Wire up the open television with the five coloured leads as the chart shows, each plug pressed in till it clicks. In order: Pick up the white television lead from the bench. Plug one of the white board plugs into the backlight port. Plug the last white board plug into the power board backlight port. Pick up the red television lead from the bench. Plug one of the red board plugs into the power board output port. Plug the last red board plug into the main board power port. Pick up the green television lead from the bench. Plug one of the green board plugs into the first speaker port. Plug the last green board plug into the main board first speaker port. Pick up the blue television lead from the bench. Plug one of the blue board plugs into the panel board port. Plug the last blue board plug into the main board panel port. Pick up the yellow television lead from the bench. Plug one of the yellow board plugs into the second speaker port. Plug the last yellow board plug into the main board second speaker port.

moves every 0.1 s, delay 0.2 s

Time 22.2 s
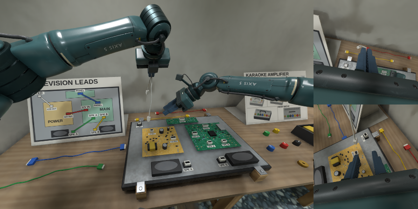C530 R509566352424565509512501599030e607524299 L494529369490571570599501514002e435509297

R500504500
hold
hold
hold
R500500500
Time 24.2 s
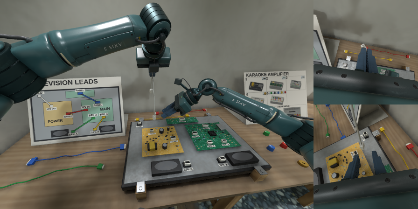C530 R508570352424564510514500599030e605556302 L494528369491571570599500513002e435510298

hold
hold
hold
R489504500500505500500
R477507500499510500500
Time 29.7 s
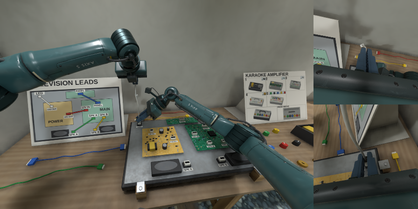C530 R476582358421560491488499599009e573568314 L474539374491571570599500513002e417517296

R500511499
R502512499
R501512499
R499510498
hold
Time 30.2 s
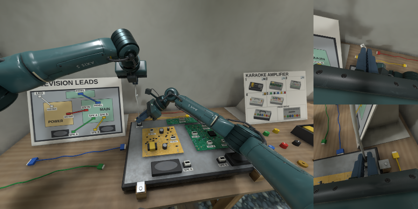C530 R476583358421560491488499599009e573569314 L474539374491571570599500513002e417517296

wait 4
L499501501
hold
hold
hold
R500512499
R501513500
R500514500
R498515500
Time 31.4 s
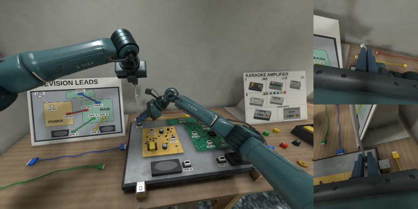C530 R476583358421560491488499599009e573569314 L473539374491571570599500513002e417517296

R499515500
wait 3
R500509500
R501503500
R502501500
R503499500
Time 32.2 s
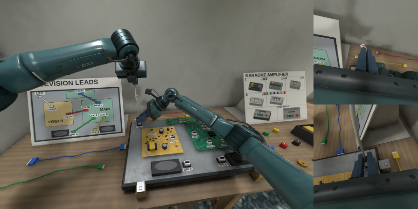C530 R476583358421560491487499599009e573569314 L473539374491571570599500513002e417517296

R503498500
hold
R503497500
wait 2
R502499500
R500501500500500499512
hold
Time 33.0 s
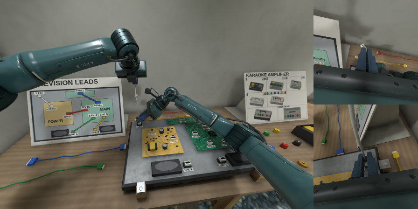C530 R476583358421561490487500599009e573568314 L473539374491571570599500513002e417517296

R500501500500500500500
hold
hold
R505497501
R510493501
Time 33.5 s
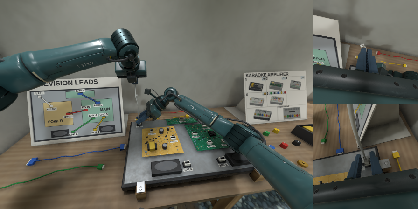C530 R476583358422561490487500599021e573568314 L474539374491571570599500513002e417517296

R517489501 L501500499500502500500
R521488501500501500509 L502501498500505500500
R521488501 L502502496500509500500
R519489499500502500500 L503502494500512500500
R515492497500503499500 L504503493500515500500
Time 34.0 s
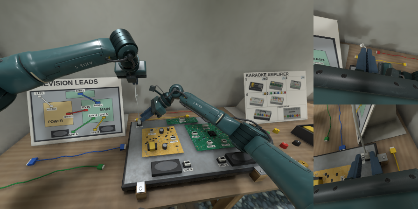C530 R483579358422562491488499599023e578567314 L474539374494571570600500509002e416517296

R511495496499502499500 L506503492500518500500
R509495496499502500500 L505503492500519500500
R509495496500503500500 L505504492500519500500
R510496496500503500500 L506504491500519499500
R510496496500503500500 L505503491500519499500
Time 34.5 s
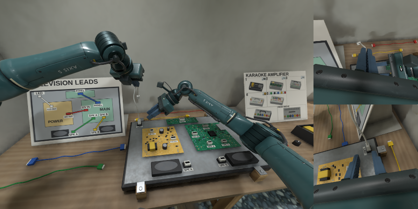C530 R491575357422562494493500600030e585565311 L476541370515571569598500479002e407522293

R509495496500502500500 L505503491500519500500
R509495496500502499500 L505503491500518500500
R510496496500503499500 L505504492500518500500
R510496496500503500500 L505504492500519500500
R510497496500503500500 L505503491500519500500
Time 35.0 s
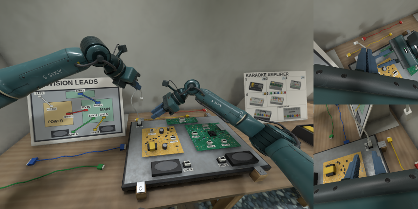C530 R496572354422563499498500600030e591564309 L479543365539571559584500445002e401528291

R509498496 L505503491501519500500
R510499496500502500500 L504503491501518500500
R510500496500503499500 L504504492500518500500
R510500496500503499500 L505504491500519500500
R509500496499503500500 L505504491500519500500
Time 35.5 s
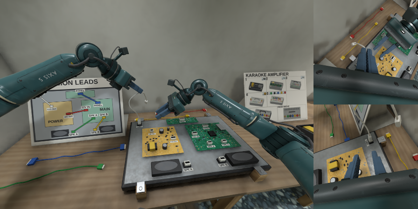C530 R502571352422563503503499600030e597564306 L482545360557571542559501419002e399534291

R509500495499503500500 L505503491500519500500
R510499495500503500500 L505503491500519500500
R510499496500502500500 L504503491500518500500
R510500496500502499500 L504504491500518500500
R509500497500502499500 L503504492500517500500
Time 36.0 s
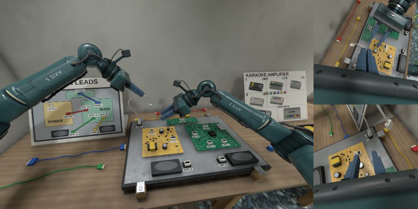C530 R507571350423564507509500600030e603563302 L485547355568571521529500404002e402538293

R507500497500502500500 L503503493500514500500
R505500498500502500500 L502502495500510500500
R503499499 L502501497500506501500
R501499499 L501501499500503501500
L500500500
